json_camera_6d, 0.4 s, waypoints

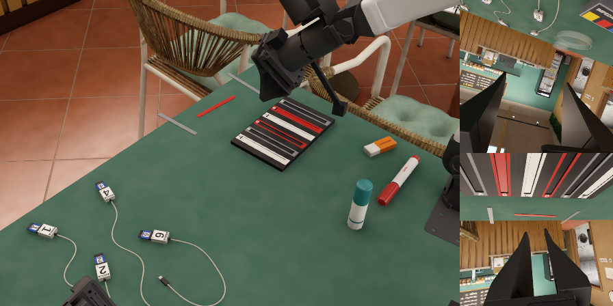R 72 -114 1034, -67 30 68, -33 70 -64, 21. L -180 224 593, -65 -12 75, -63 63 -45, 75. Camera 701, 0 -72 -69
{"right": {"position": [0.072, -0.114, 1.034], "rotation": [0.667, 0.650, 0.363, -0.332, 0.696, -0.636], "gripper": 0.021}, "left": {"position": [-0.180, 0.224, 0.593], "rotation": [0.414, 0.770, 0.485, -0.634, 0.626, -0.454], "gripper": 0.075}}

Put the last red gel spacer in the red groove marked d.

{"right": {"position": [0.038, -0.126, 1.049], "rotation": [0.726, 0.429, 0.538, 0.077, 0.726, -0.683], "gripper": 0.022}, "left": {"position": [-0.180, 0.223, 0.593], "rotation": [0.414, 0.771, 0.485, -0.634, 0.626, -0.454], "gripper": 0.075}}
